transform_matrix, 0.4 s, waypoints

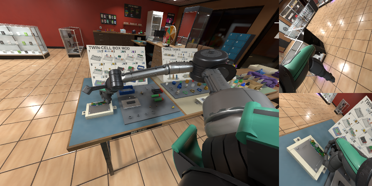R 535 -194 36, 5 1 -100, 100 -4 5, 0, tips 14 36 106, 21 55 108, 7 44 73, -10 41 65, -21 40 59. L 477 359 297, 0 0 -100, -85 -53 0, 96, tips 15 12 123, 21 -106 124, 4 -106 125, -13 -107 122, -28 -104 102. Base. Head -40 30. Camera 130 -59 400, 59 -56 -59, -64 -76 9
right matrix: 0.041 0.998 0.055 0.535 0.999 -0.041 0.005 -0.194 0.008 0.055 -0.998 0.036; gripper: 0.000; thumb: 0.014 0.036 0.106; index: 0.021 0.055 0.108; middle: 0.007 0.044 0.073; ring: -0.010 0.041 0.065; little: -0.021 0.040 0.059
left matrix: 0.531 -0.848 0.002 0.477 -0.848 -0.531 0.000 0.359 0.001 -0.001 -1.000 0.297; gripper: 0.096; thumb: 0.015 0.012 0.123; index: 0.021 -0.106 0.124; middle: 0.004 -0.106 0.125; ring: -0.013 -0.107 0.122; little: -0.028 -0.104 0.102
base: 0.000 0.000 0.000
head: -0.704 0.522

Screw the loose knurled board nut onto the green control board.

right matrix: 0.041 0.998 0.055 0.535 0.999 -0.041 0.005 -0.194 0.007 0.055 -0.998 0.036; thumb: 0.018 0.035 0.106; index: 0.018 0.057 0.108; middle: 0.007 0.044 0.072; ring: -0.010 0.041 0.064
left matrix: 0.531 -0.848 0.002 0.477 -0.848 -0.531 0.000 0.360 0.001 -0.001 -1.000 0.297
